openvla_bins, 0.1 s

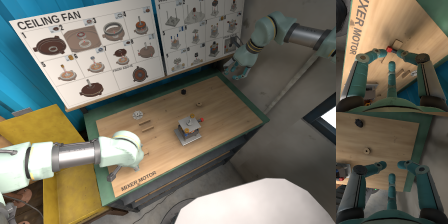R 300 -184 722, -16 40 90, 99 3 16, 30, tips 0 -23 146, 20 11 147, -19 11 147. L -143 186 627, -10 37 92, -99 -11 -7, 27, tips 0 21 147, 19 -11 147, -19 -11 147. Base. Camera 683, -1 -58 -82

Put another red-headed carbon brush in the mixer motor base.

128 128 128 128 128 128 54 128 128 128 128 128 128 128 128 128 128 131 134 128 128 128 47 128 128 128 128 128 128 128 128 128 128 128 128
